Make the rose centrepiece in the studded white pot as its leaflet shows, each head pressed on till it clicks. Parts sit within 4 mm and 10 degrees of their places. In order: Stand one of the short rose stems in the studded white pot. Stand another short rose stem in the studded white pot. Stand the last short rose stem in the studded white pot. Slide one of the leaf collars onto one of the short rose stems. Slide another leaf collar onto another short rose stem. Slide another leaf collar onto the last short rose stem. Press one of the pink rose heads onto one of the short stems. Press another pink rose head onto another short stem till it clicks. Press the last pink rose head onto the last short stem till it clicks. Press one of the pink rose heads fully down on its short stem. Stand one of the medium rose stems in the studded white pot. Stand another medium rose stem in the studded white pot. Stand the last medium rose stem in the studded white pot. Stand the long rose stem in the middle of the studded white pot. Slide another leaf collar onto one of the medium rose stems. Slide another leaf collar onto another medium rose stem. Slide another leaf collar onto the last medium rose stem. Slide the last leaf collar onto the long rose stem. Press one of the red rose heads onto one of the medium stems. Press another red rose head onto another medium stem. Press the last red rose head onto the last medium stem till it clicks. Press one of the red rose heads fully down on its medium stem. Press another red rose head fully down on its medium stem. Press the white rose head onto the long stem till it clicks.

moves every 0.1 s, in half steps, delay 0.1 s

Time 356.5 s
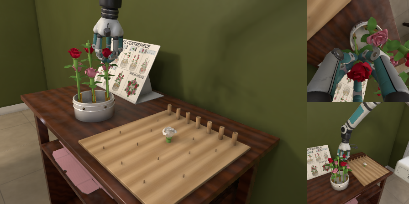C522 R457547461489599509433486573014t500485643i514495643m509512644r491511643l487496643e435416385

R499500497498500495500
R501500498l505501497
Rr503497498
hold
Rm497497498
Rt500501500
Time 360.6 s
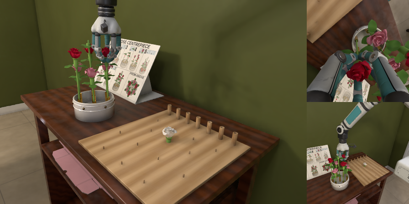C522 R457547462495600500432497574012t500487646i513495646m509512646r492511646l487496646e432418388

Rr502498498l501500500
Rt500502499i498501499r502498499l501500500
Rt500501499m500499500r501499499l501500500
Ri499500500m500499500r501499500l500500499
Rt500499500i500500499m500501500r500500499l499500500
Ri501500500r500501500
Rt500499500m501501500r499501500l499500500
Rt500499500i501500500m501501500r499501500l498499500
Rt500498500i502499500m501502500r499502500
Rt500498500m501501500r499502500
hold
Rt500499500i501500500
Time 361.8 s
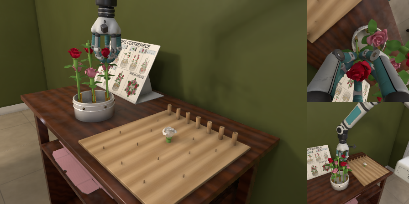C522 R457547462495600500432497574019t500483646i517494647m510514646r490514646l484494646e432419388

Rl499500500
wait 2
R500496496501500507500t500496500i504499500m502503500r498503500l496499500
R500496496504500515500t500493500i507498500m504506500r496506500l493498500
R505494494506500520500t500490500i510497500m506509500r494508500l490497500
R508492493507500523500t500489500i511497500m507510500r493509500l489497500
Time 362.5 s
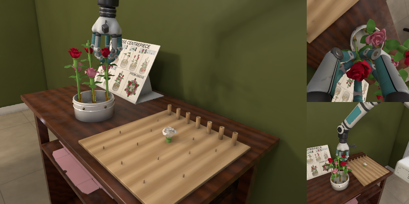C522 R456546462490599501433493574025t500479646i520494646m512516646r488517646l481493646e434419387

R510494493506500516500t500489500i511496500m507510501r493510500l489496501
R509498495503500508500t500489500i511496500m507510501r493510500l489496501
R509498495501500507500t500489500i511496500m507510500r493510500l489496500
R509496495501500507500t500489500i512496500m507510500r493510500l488497500
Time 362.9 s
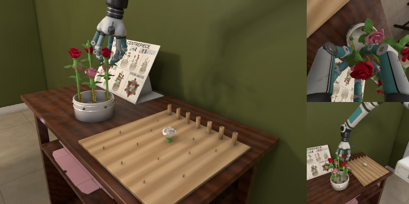C522 R458546461478597504434481573056t500463646i534489646m521529647r479529646l466489647e439420386

R506496496502500505500t500491500i509497500m506507500r494508500l491497500
R504496495t500495500
R503488495
R502478496
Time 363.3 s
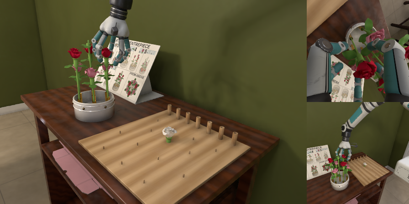C522 R459545461474597505435479573077t500453647i544486646m527537647r473537646l457486647e440420386

R501466498499500502500m500501500l499500500
R499458497
R499454497500500500500
R499454497
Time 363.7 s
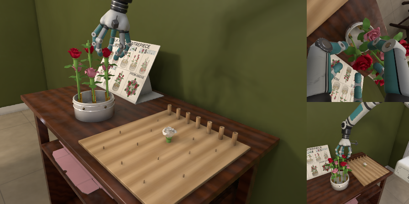C522 R460539461474596505435479573078t500453647i544485646m528538647r472538646l456485647e439417384

R499462497
R499472497
R499484497
hold
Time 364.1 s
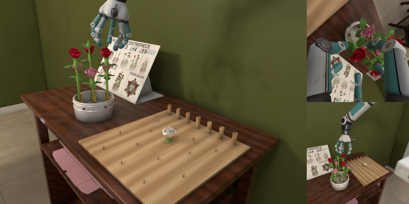C522 R459531461474596505435479573078t500453647i544485646m527538647r472538646l455485647e438414381

hold
hold
R490484493500506496500
R476472489500514491500
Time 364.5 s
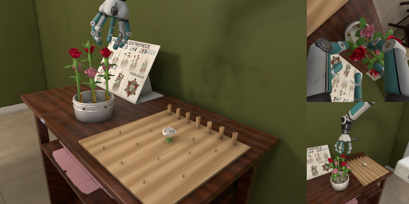C522 R459529461475597505436480574078t500453647i544485646m527538647r472538646l455485647e437412380

R457470484501526485500
R441478479502534481500
R436484477503538479500
R438490477503538479500
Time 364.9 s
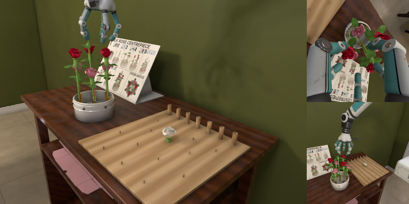C522 R449525458488599510451485586078t500453647i544485646m527538647r472538646l455485647e429404375

R441494479505536480500
R447496482508534484500
R451498482507532486500
R453502482507528486500
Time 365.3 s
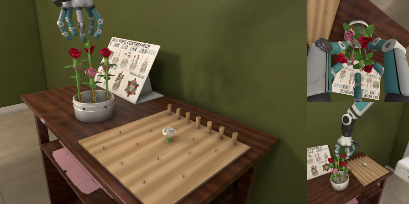C522 R436524453507599515476487596078t500453647i544485646m527538647r472538646l455485647e416396367

R458506485508524488500
R467510487509520491500
R476516489505516494500
R486526491504510497500
